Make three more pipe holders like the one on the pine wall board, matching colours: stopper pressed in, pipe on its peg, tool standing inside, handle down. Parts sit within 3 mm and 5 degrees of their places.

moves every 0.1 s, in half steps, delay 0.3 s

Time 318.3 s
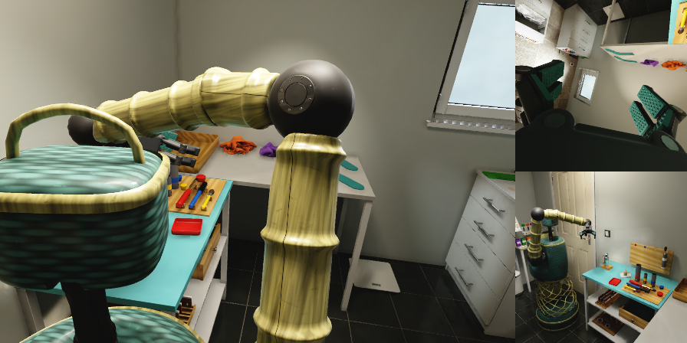C524 R455578447572537558437500578112e517524359

hold
E490509
E465532
E432561
E403587
E390599
E396594
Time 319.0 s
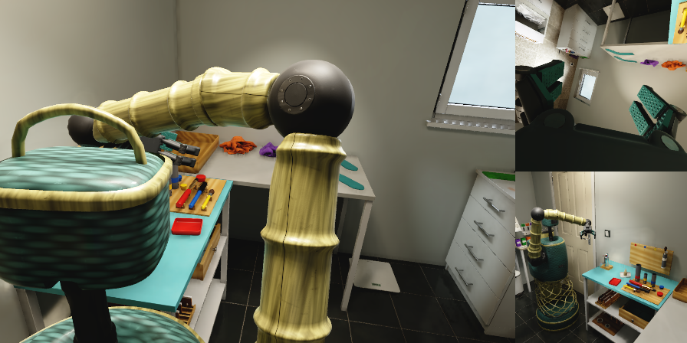C524 R455578447572537558437500578112e517524359

E422571
hold
hold
hold
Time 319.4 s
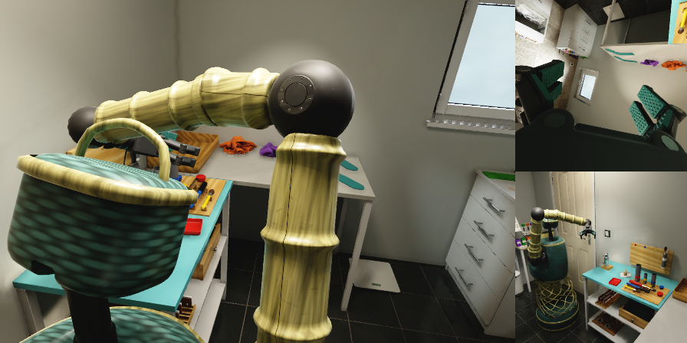C524 R455578447572537558437500578112e517524359

hold
hold
hold
hold
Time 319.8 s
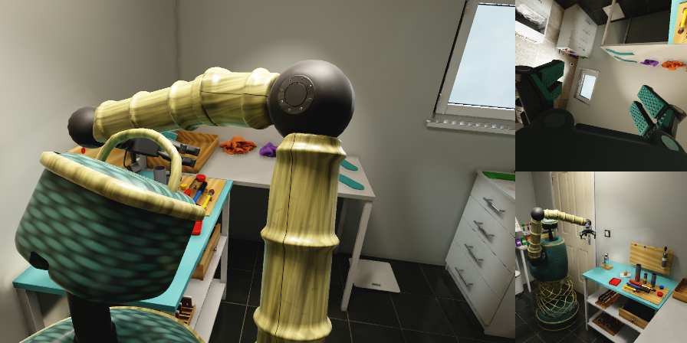C524 R455578447572537558437500578112e517524359

B500500498
B500500493
B501500484
B502500475
R503500501 B502500466
B502500458
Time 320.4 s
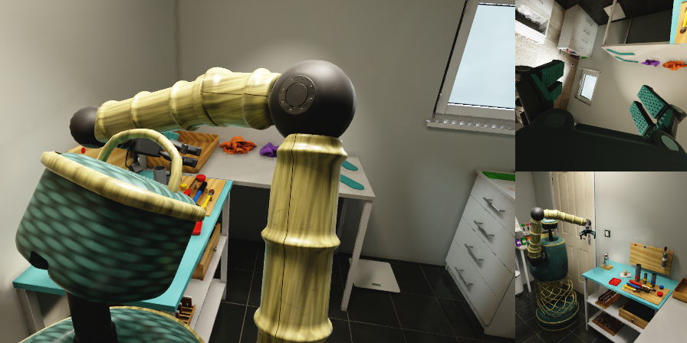C524 R457578447573537557438500579112e518524358

B503500450
R502500499 B504500442
B504500436
B504500431
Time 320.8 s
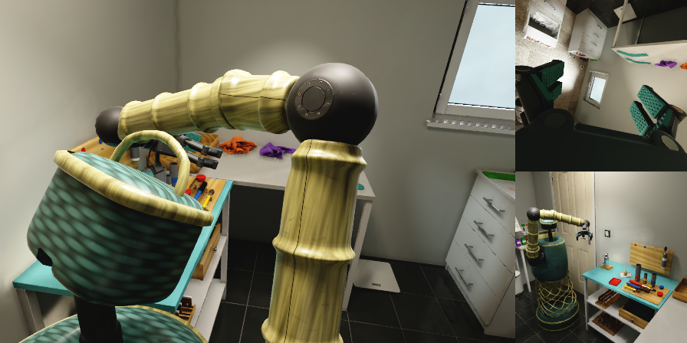C524 R473578446579537549447500585112e523524353

B504500426
B504500422
B505500419
R501498498 B505500418
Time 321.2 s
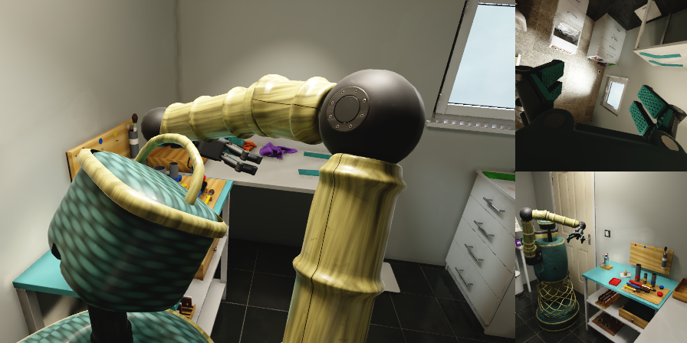C524 R501578441587537533465500593112e532524340

B505500417
B505500417
B505500418
B505500420
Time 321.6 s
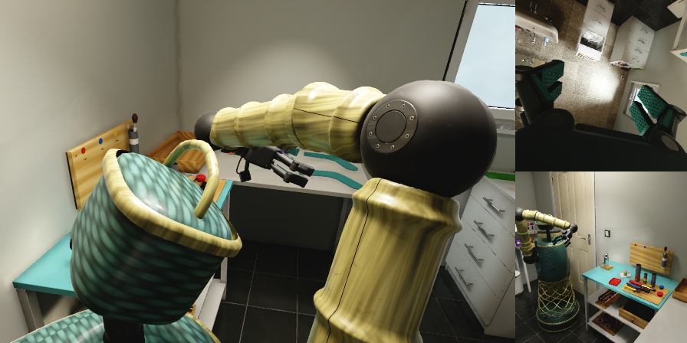C524 R534578427592537511488500599112e539524323

B504500423
B504500428
B504500433
B504500438
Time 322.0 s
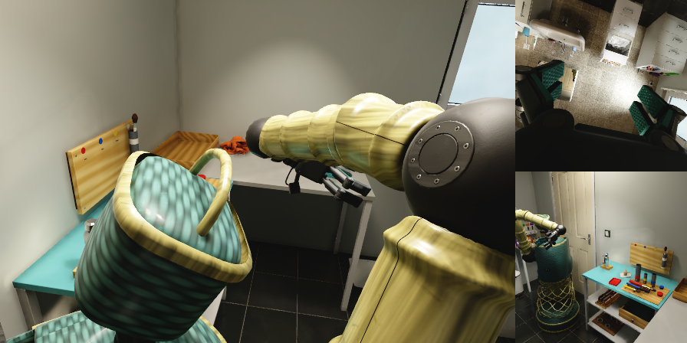C524 R562578406592537489512500599112e542524303

B504500445
R498500502 B503500453
B502500461
B502500469
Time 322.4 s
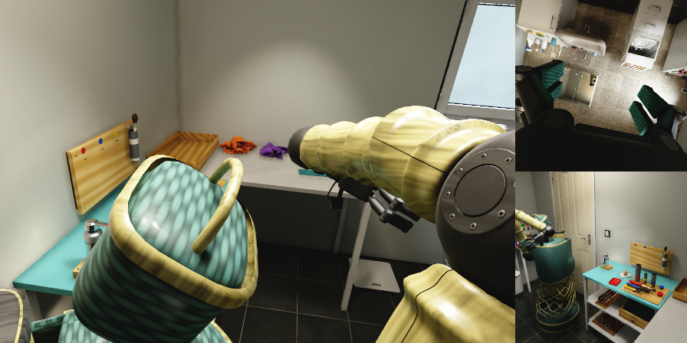C524 R581578385588537471531500595112e540524287

B502500478
R500500502 B501500487
R498500504
B503500502
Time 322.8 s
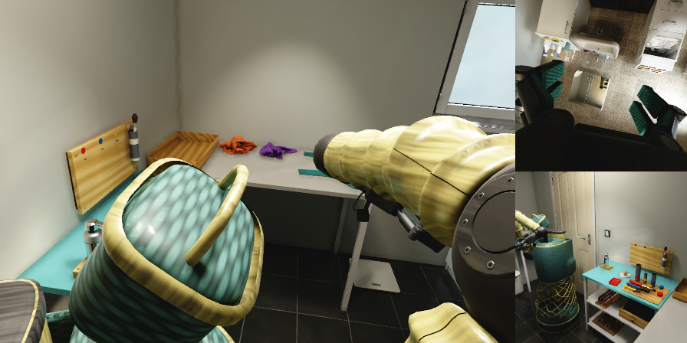C524 R589578371584537462542500591112e538524277

B508500507
B514500510
B519500513
B525500517
